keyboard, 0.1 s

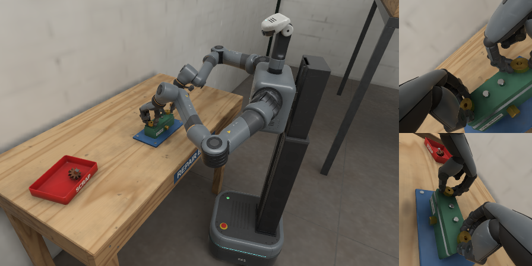R -120 667 1170, 0 100 0, -96 0 -27, 21, tips 16 28 123, 25 65 124, 6 66 124, -13 41 59. L -185 667 1053, 1 100 -1, 87 -1 -50, 21, tips 16 -27 123, 25 -65 124, 6 -65 123, -13 -40 59. Camera 1634, 4 56 83, 100 -7 0

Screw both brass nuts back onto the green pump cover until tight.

R> e5 x15 thumb -1 -7 4 index 0 3 1 middle 0 3 2 L> e5 x15 thumb -1 6 4 index 0 -3 1 middle 0 -3 1
